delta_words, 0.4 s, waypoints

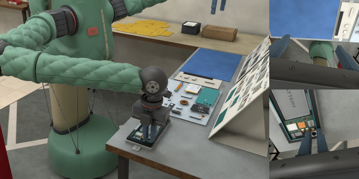R 66 565 742, 0 100 0, 89 0 -45, 13. L 433 283 1445, 0 100 0, -60 0 -80, 110. Camera 600, 2 46 89, 100 -3 0

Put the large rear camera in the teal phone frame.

R down 1 tipaway 0 close 1 L right 0 tipaway 0
